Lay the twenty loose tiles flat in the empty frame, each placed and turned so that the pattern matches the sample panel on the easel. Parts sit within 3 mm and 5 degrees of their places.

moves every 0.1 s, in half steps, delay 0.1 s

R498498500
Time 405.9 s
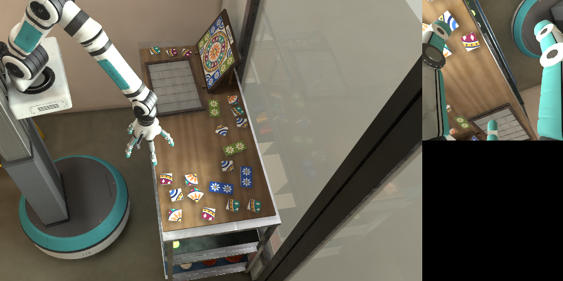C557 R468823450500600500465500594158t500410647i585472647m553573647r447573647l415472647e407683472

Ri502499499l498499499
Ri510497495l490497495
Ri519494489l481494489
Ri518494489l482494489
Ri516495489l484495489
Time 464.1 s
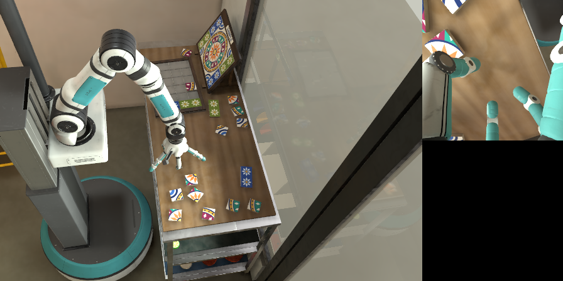C557 R495866452502600498473502596064t500460647i613463629m524532647r476532647l388464630e452711450

R507518381502498502500
R507524399
R504528421500498500500
R502524450
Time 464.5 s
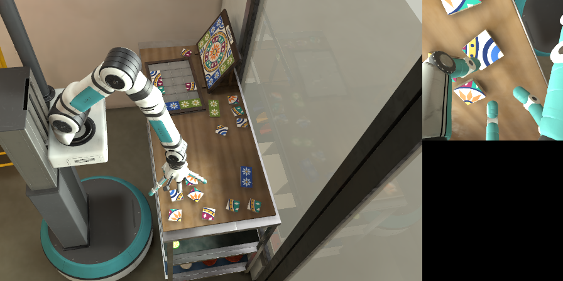C557 R497870429501600501472500596064t500460647i613463629m524532647r476532647l388464630e457715437

R500518474
R499510492
hold
hold
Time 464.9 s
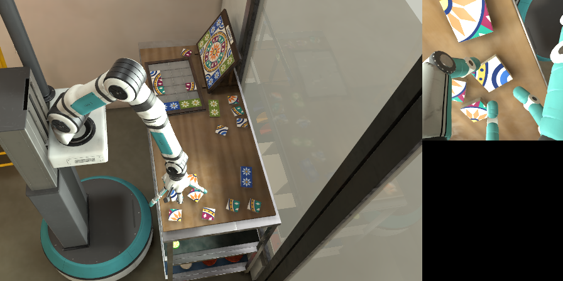C557 R498874424501600500471500596064t500460647i613463629m524532647r476532647l388464630e459718435

hold
hold
hold
R498498502
hold
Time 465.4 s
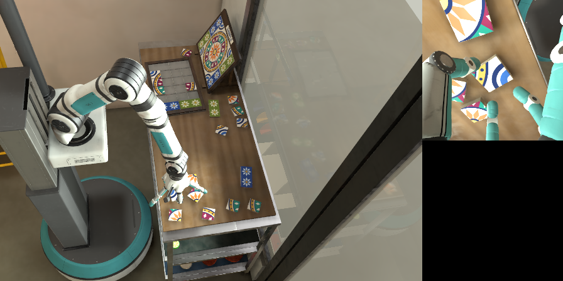C557 R498874424501600500471500596064t500460647i613463629m524532647r476532647l388464630e458717435

hold
hold
R498518500
R496534502t500502500m499499500r501499500
R498534502t500505500m497496500r503496500
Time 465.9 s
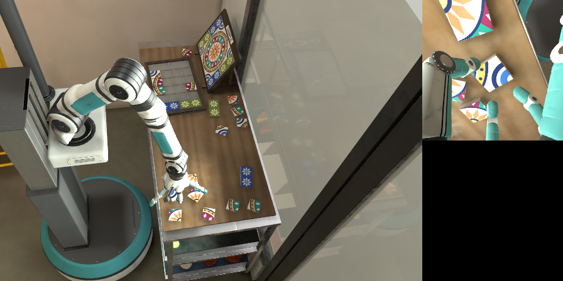C557 R498876424501600500471500596064t500460647i613463629m524532647r476532647l388464630e461720434

R498522500t500505500
R498510498500502500500t500505500m497496500r503496500
Rt500502499m499499499r501499499
R498498500500500500500t500503499i497501502m498498499r502498499l504501504
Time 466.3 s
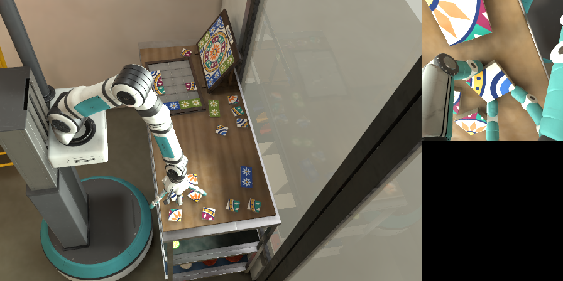C557 R497880424500600500472500596056t500465647i613463629m521529647r479529647l388464630e463722434

Ri495501504l506502505
R498496500t500505499i495502504m498496499r502496499l506502505
R498480500i494502505l504501504
R498460502500498500500i494502505l505502504
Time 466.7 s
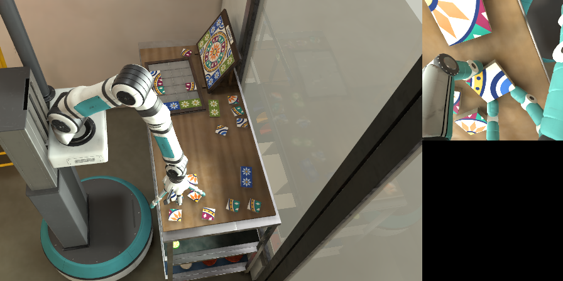C557 R497880424500600500472500596054t500466647i608465633m521529646r480529646l394465635e462721434

R495448518500494500500i494502504l505502504
R489448541502486500500i495501503l503501502
R485456571502476500500
R479464598502466502500i499501501l501500501
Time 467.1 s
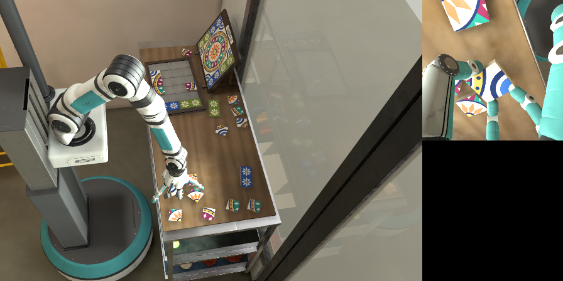C557 R496870430500600501465499594054t500465647i601467638m520529646r480528646l398467638e455713441

R477474618502458502500r501497499l502501501
R473482626504454502500
R473488630504454502500m499497499l500500499
R474490632504454504500l501500500
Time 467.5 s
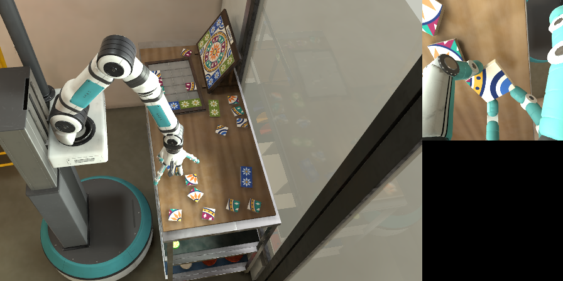C557 R491865456499600502438498578054t500465647i600468639m520529646r480528646l400468639e450709455

R472492632504452504500
R472494632504452504500
R474496632504454504500
R474500632504454504500
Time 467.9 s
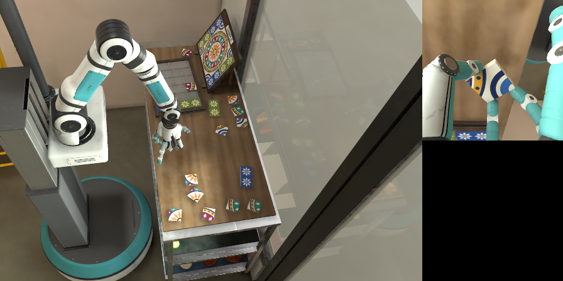C557 R485864484496600502415496553054t500465647i600468639m521529646r480528646l401468639e447709470

R474502632504454504500
R474504632504454504500
R474506632504452504500
R474510632504452504500
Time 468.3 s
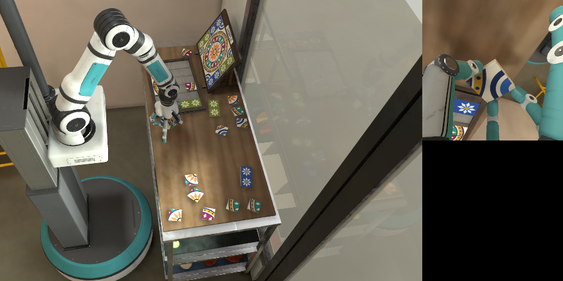C557 R479865512493600501402493521054t500465647i600468639m521529646r480528646l401468639e444713485

R476514632502454504500
R477518626502456504500
R480524608502462504500i499500500m500497499r500497499
R482526584502470504500
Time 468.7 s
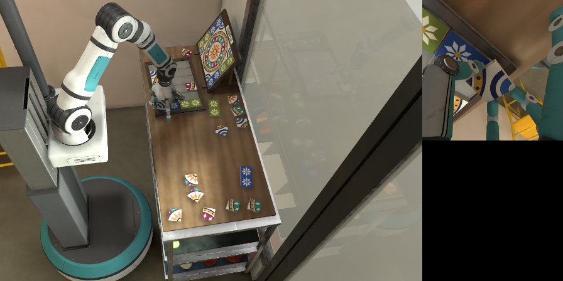C557 R474868540490600498401490488054t500465647i600468639m521529646r480528646l401468639e443722500

R490520551502482502500
R494514525502492500500
R497506508
R498502500
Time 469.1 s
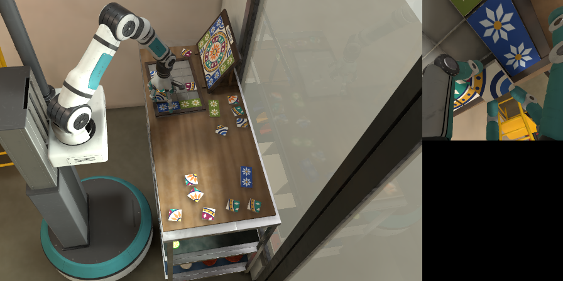C557 R472873550489599497404489476054t500465647i599468639m521528646r479528646l401468639e443726505

hold
R500498498
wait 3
R500496496
hold
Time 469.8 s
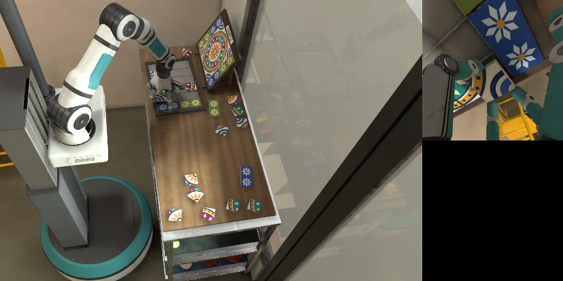C557 R472873550489599498404489476054t500465647i599468639m521528646r479528646l401468639e443726505

hold
hold
R498508498498498500500
R498518498t500504499m500498500r500498500
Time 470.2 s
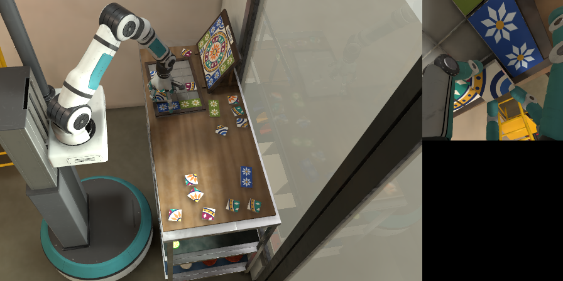C557 R472873550489599497404489476054t500465647i599468639m521528646r479528646l401468639e443727505

R498518500t500501500m500499500r500499500
R500512500t500499500m500501500r500501500
R500504498
Rt500499500m501501500r499501500
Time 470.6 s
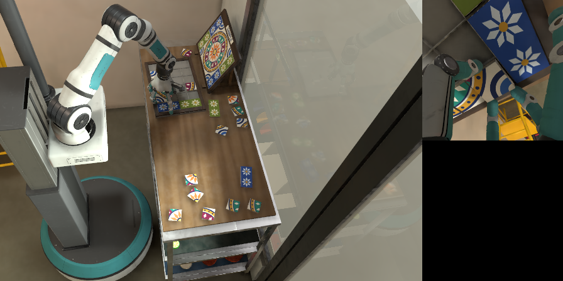C557 R472876550489599497404489475056t500464647i599468639m521529646r479529646l401468639e444729507

Rt500499500
Rt500497500m502503500r498503500
Rt500497500m502502500r498502500
Rm501501500
Rt500498500
hold
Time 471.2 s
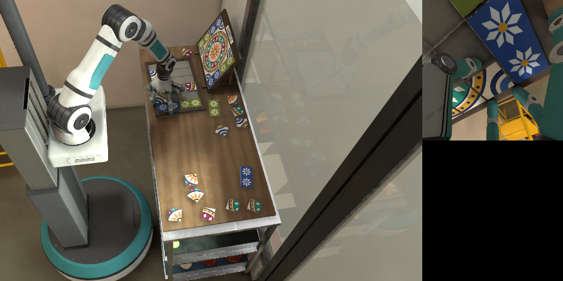C557 R472876550489599497404489475062t500461647i599468639m523531646r477531646l401468639e444729507

R498496498
R498486498t500499500
R500474494t500499500i503499498l497499498
R507464479500506500500i508497495l492497495
R513462463500514500500i510496493m500501500r500501500l490497493
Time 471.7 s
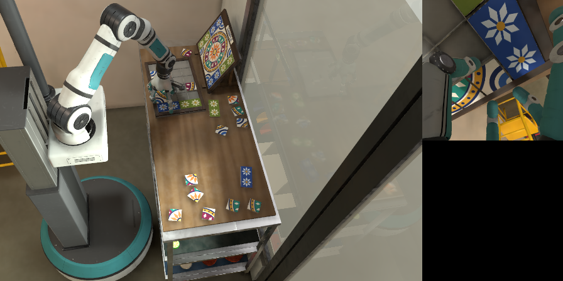C557 R472873549489599497404489476063t500460647i600468638m523531646r477531646l399467638e444727506

R523466436500524498500i509497493l491497493
R534472411500532498500i506498495
R540478395500540498500m501500500l496499497
R542484387500544498500i502499498
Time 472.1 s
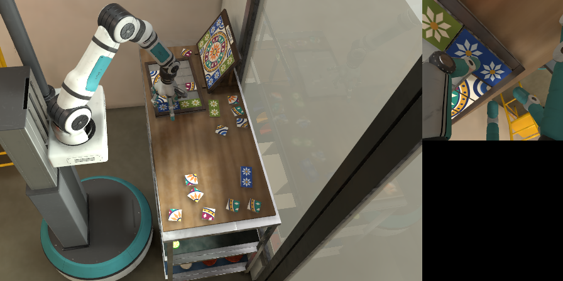C557 R480866531490600500400490499064t500460647i612464630m523532646r477532646l388464630e445718493

R542486383500544498500i501500499l499500499
R544488383500544496500
R546488384498544496500
R546490384498544498500l497499497
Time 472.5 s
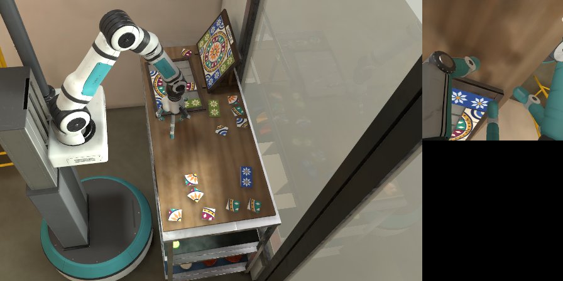C557 R490864507492600503406492532064t500460647i613464629m524532646r477532646l390464632e449714479

R544492383498544498500
R544494383498544496500
R544496383496544496500
R546498382496544498500l498499498
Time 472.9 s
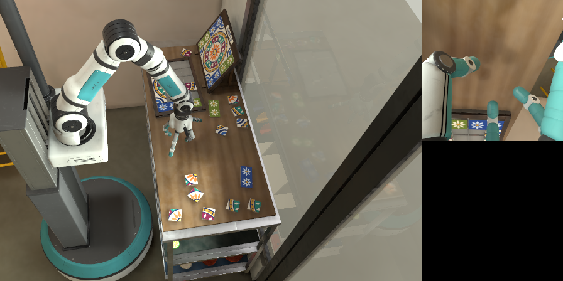C557 R498863486495600504419493558064t500460647i613464629m524532646r477532646l388464630e452712469

R546500382496544498500
R546502382496544496500
R546502382496544496500l500500499
R546504382496544498500
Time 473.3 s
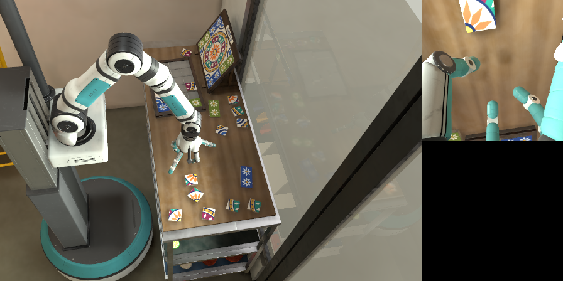C557 R510863458497600504445495583064t500460647i613464629m524532646r477532646l387463629e457714453

R546506384496544498500
R546508384496544498500
R546510384496544498500l498499498
R546512384496544498500l498499498
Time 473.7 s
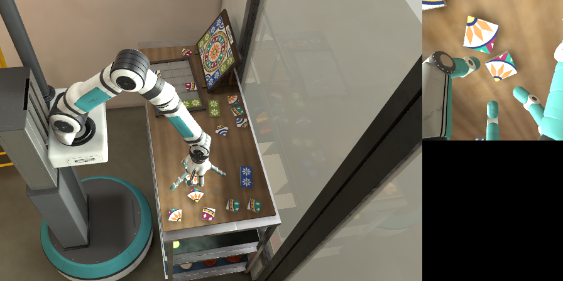C557 R520865433499600503475497597064t500460647i613464629m524532646r477532646l391465633e462719441

R546516386496544498500
R544520391496542498500l496499496
R535524407498536500500
R527526428498528500500
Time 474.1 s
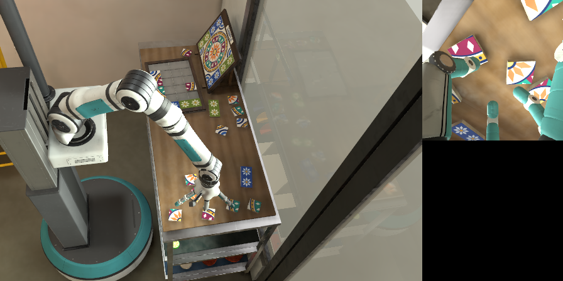C557 R529869410500600501505499600064t500460647i613464629m524532646r477532646l391464633e468728430

R517524455498518498500
R506518477498508498500
R502508494
hold
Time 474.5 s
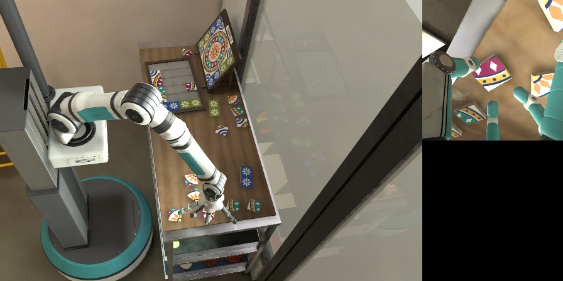C557 R532874404500600501514499599064t500460647i613464629m524532646r477532646l391465633e470733426

hold
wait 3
R498498502
hold
hold
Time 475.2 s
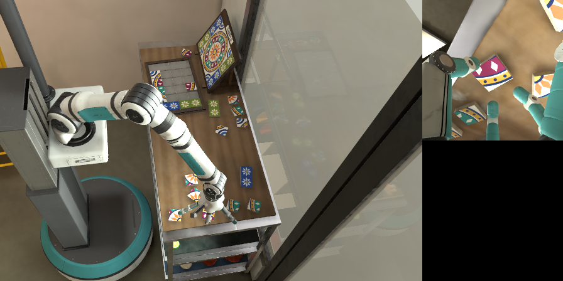C557 R532874404500600500513500599064t500460647i613464629m524532646r477532646l391465633e470733426

hold
R496516502
R496534502t500503500m499499500r501499500
R498534502t500506500m497497500r503496500
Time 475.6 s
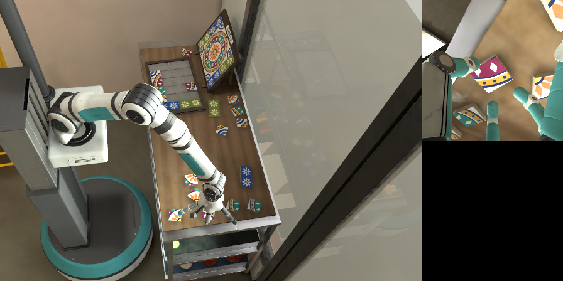C557 R532877404500600500513499599064t500460647i613464629m524532646r477532646l391465633e472735426

R500522500
Rt500505500m497496500r502496500
R496502500t500502499m499499500r500499500
Rt500504498i496501504m499498499r501497499l499500499
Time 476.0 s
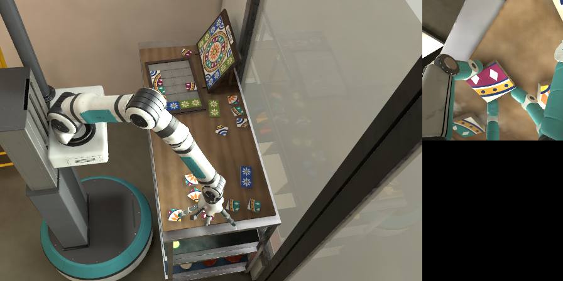C557 R532880404500600500513500599055t500465647i613464629m521529647r479529647l391465633e473737426

Rt500504498i494502505l501500501
R498494500t500505499i494502505m499497499r502497499l502500501
R498478500500502500500i495501504l501500501
R496460504i494502504
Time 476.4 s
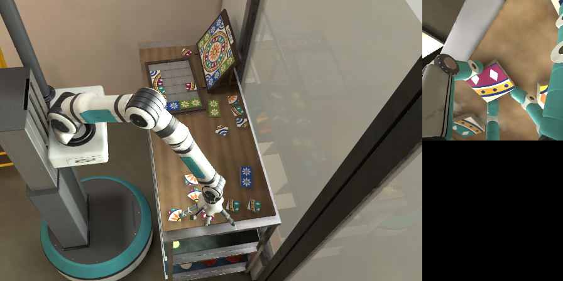C557 R532879404500600501514499599055t500466647i607465635m521529646r480529646l393465635e472736426

R493450519500510500500i494502504l503501502
R489448537500520500500m498497499l502501501
R479456564502532500500
R472464586502546500500i498501501l503501502
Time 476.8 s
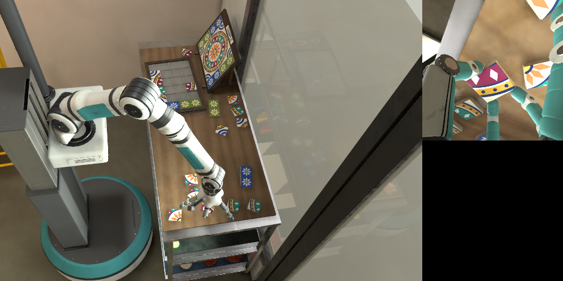C557 R529869412501600501528499596054t500466647i601467638m521529646r480529646l396466636e467727431

R468474605502556500500l505502503
R464482613504560498500
R462486617504562498500
R462486617504562498500
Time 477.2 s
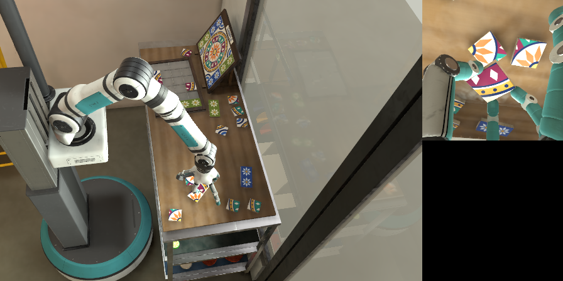C557 R522865435503600502566497575054t500466647i599468639m521529646r480529646l401468639e462719443

R462488617504562498500
R462490615504562498500
R464492615504562498500
R464494613504560498500
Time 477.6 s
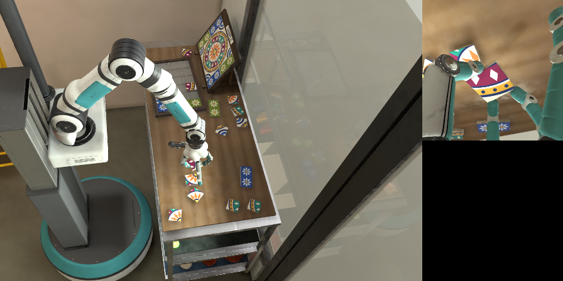C557 R515863457505600501590495544054t500466647i599468639m521529646r480529646l401468639e458715452

R466496607502558498500
R467498603502556498500
R469498601502554496500
R467500601502554496500
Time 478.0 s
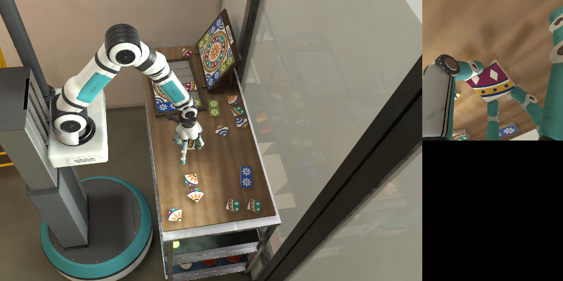C557 R508863480507600499600493503054t500466647i599468639m521529646r480529646l401468639e454713465

R467500601502554498500
R467502601502556498500
R467504601500556498500
R466506607500558498500
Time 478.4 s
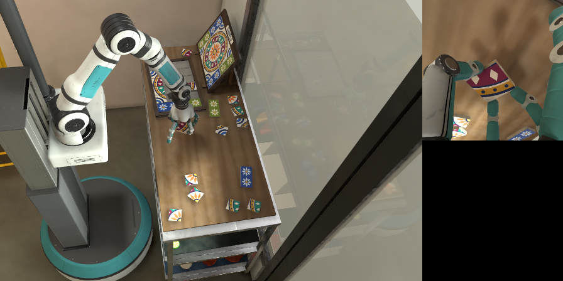C557 R501863502509600496593490463054t500466647i599468639m521529646r480529646l401468639e450714477

R464506613500562498500
R464508615500562496500
R464510615500562496500
R464514613500562498500
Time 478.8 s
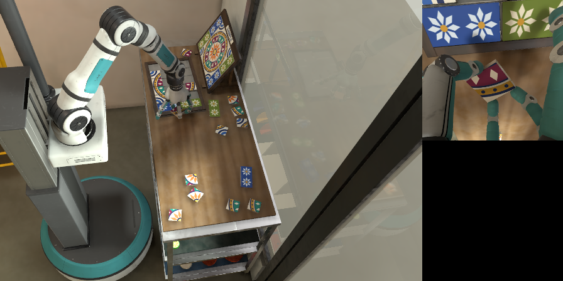C557 R493866530508599490563487424054t500466647i599468639m521529646r480529646l401468639e446720495

R466518609500560500500
R471520592500552500500
R477520572500540498500
R485518543500524498500m499496499r502496499
